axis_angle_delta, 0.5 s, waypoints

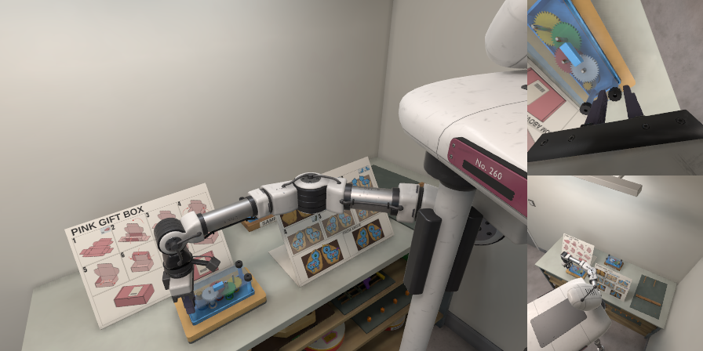R 260 671 97, 0 0 -100, -99 -16 0, 29. Base. Camera -270 436 730, 89 2 -46, -3 -100 -9

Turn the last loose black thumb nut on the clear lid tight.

position: 0.0 0.0 0.0; rotation: 0.00 0.00 -1.00 11.5; gripper: 0.0
base: 0.0 0.0 0.0
